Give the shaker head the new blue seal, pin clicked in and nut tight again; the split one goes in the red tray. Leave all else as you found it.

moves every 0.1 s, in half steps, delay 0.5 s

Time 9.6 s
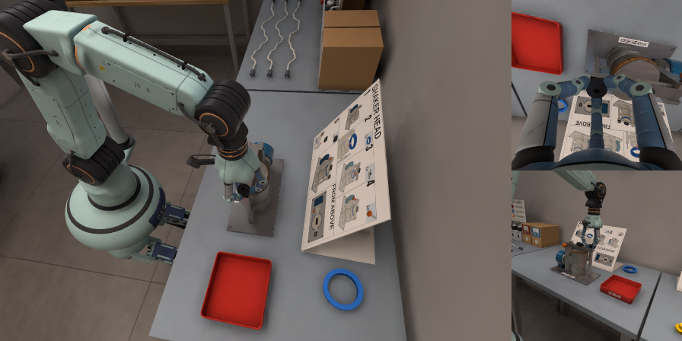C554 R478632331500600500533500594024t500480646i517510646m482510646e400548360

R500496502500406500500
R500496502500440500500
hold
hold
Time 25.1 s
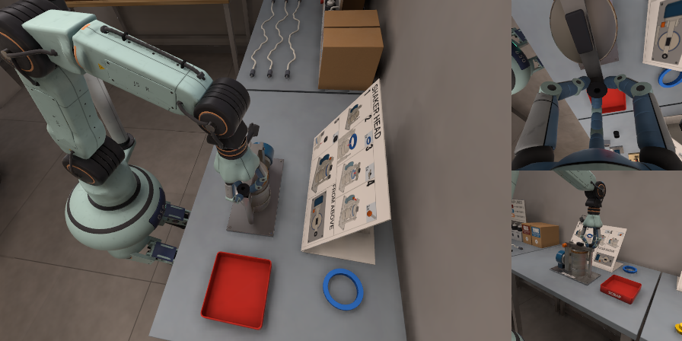C554 R478631331500600500573500432024t500481646i517511645m483510646e399548360

R500498502500390500500
R500498502500392500500
R500498502500390500500
R500498502500390500500i465478470
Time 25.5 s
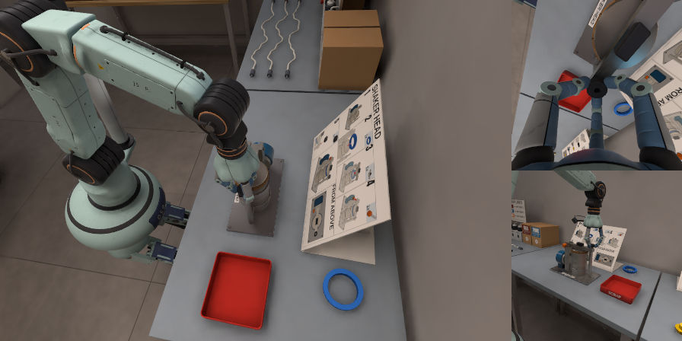C554 R478631331500600500600500508024t500481646i517511645m483510646e399548360

R500498502500392500500
R500498502500392500500
R500498502500392500500
R500498502498392500500
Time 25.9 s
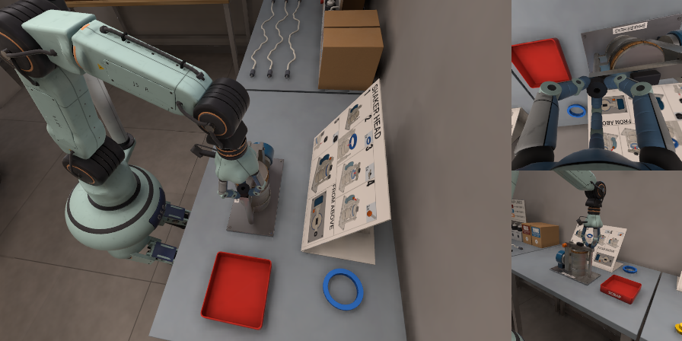C554 R478631331500600500561500579024t500481646i517511645m483510646e399548360

R500498502498390500500
R500498500500398500500
R498498500500436500500
R498498500500478500500
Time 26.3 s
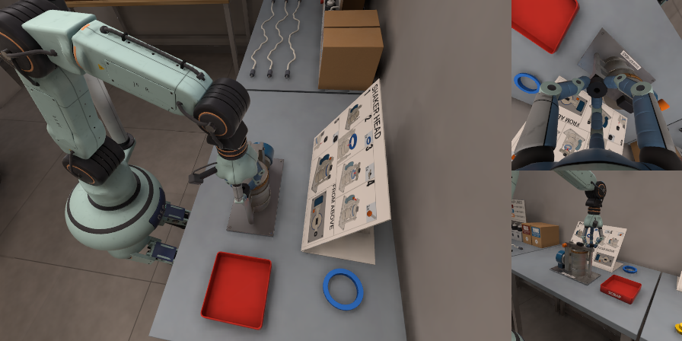C554 R478631331500600500483500599024t500480646i517510645m483510646e400548360

Rt500530482i467479473m535479471
Rt500530481i466479472m536478470
Rt500522488i475484483m527484482
Rt500508497i491494496m510494496
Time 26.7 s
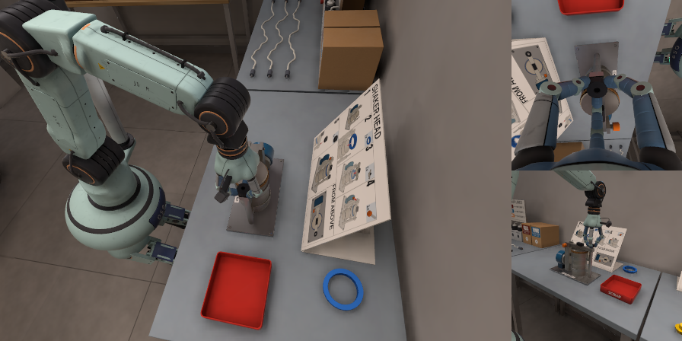C554 R478631331500600500420500560024t500481646i518510645m483510646e399548360

Rt500499500i501501500m499500500
R500498500500502500500t500497500i502502500m498502500
R500500500500512500500t500496500i504502500m496503500
R500500500500548500500t500494499i506504500m494504499
R500500500500586500500t500495500
R500500500500606500500i503502500m496502500
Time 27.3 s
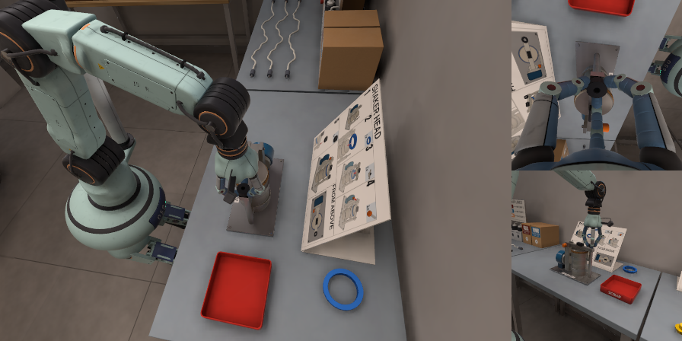C554 R478631331500600500418500557026t500479646i518510646m482510647e399548360

R500500500500608500500m499500500
R500500500500608500500
R500500500500608500500
R500500500500608500500
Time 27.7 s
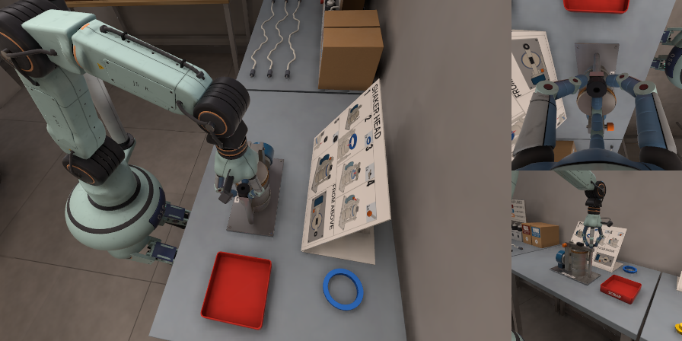C554 R478631331500600500435500576037t500474646i523513646m477514646e399548360

R500500500500610500500
R500500500502610500500
R500500500502608500500
R500500500500608500500
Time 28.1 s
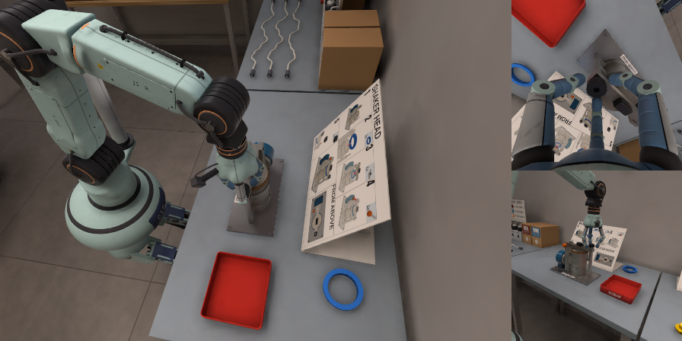C554 R478631331500600500500500600041t500472646i525515646m475515646e399548360

R500500500500610500500
R500500500500608500500
R500500500500610500500
R500500500500608500500
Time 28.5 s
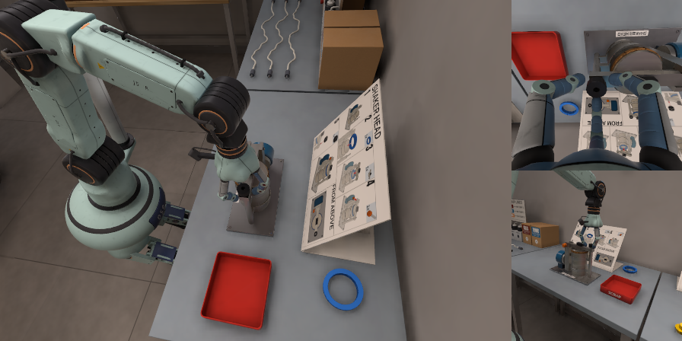C554 R478631331500600500580500560041t500472646i525515646m475514646e399548360

R500500500500608500500
R500500500500608500500
R500500500500610498500
R500500500500610498500
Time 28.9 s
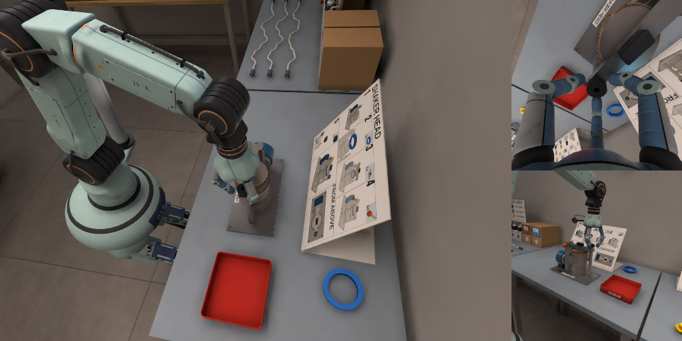C554 R478631331500600500598500481041t500472646i525515646m475514646e399548360

R500500500502608500500
R500500500502610500500
R500500500500608500500
R500500500500608500500
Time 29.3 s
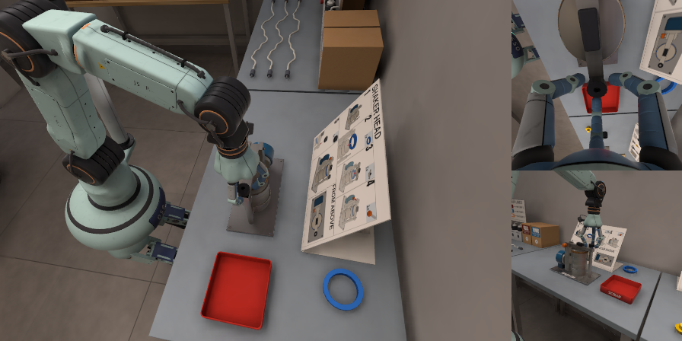C554 R478631331500600500553500415041t500472646i525515646m475514646e399548360

R500500500500608500500
R500500500500608500500
R500500500500608500500
R500500500500610500500
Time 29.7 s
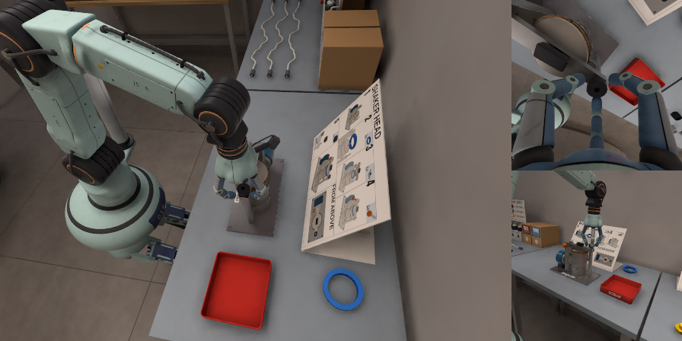C554 R478631331500600500483500401041t500472646i525515646m475514646e399548360

R500500500500600500500
R500500500500560500500
R500500500500522500500
hold
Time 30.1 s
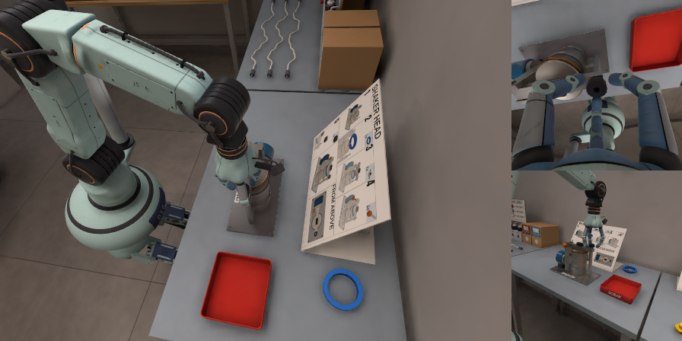C554 R478631331500600500411500454041t500472646i525515646m475514646e399548360

hold
Rt500505500i497498500m504498500
hold
Rt500505500
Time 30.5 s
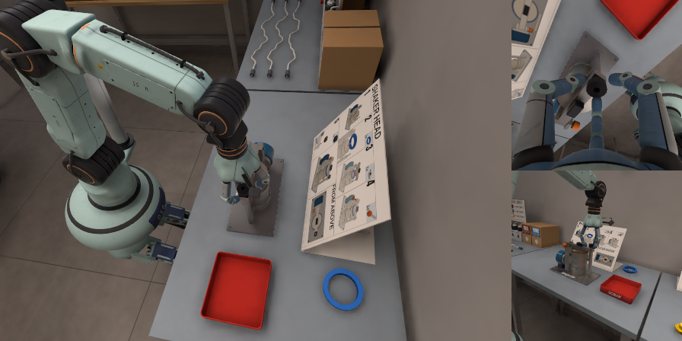C554 R478631331500600500401500511041t500472646i525515646m475514646e399548360

Rt500505500i497498500m504498500
Rt500505500i497498500m503498500
Rt500499500i497498500m504498500
Rt500499499i497498500m499500500
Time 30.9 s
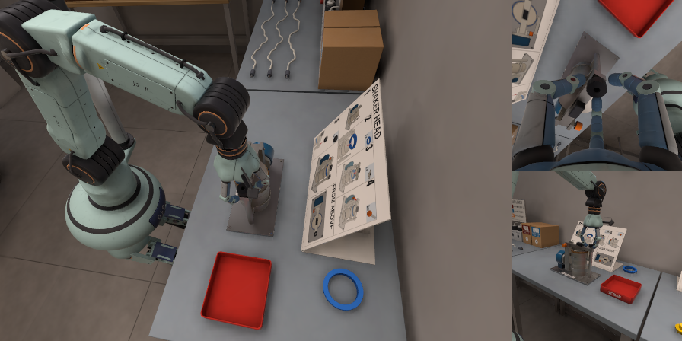C554 R478631331500600500401500511036t500475646i523513646m478513646e399548360

Rt500499500i497498501m499500500
Rt500507498i494497498m507496497
Rt500517493i482490490m520489490
R500500502500492500500t500522489i476486484m526485484
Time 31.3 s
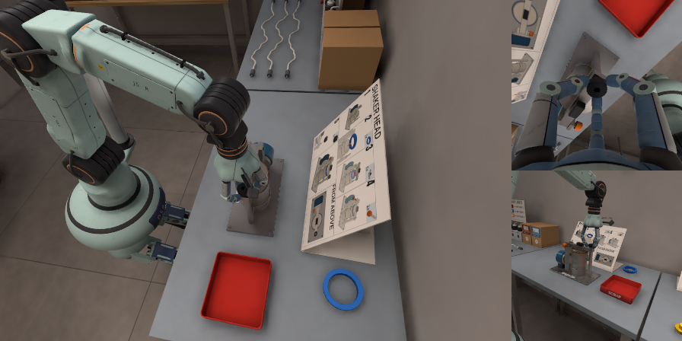C554 R478631331500600500401500511029t500477647i520511646m481512647e399548360

R500500502500454500500t500524487i473485481m528483481
R500498500500414500500t500523488
R500498500500396500500t500524487i472484480m529483480
R500498502500392500500t500527485i469481477m533482476
R500498500500390500500t500530482i467480473m536480472
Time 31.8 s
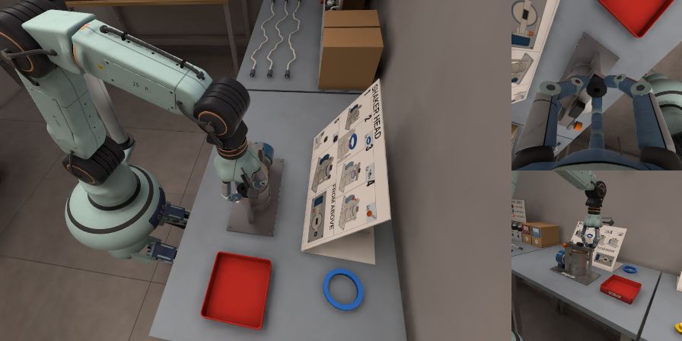C554 R478631331500600500400500509025t500480646i518510646m482511646e399548360

R498498500500390500500t500531480i465479470m537479469
R498498500500390500500t500530481
R500498500500392500500m537479470
R500498500500390500500
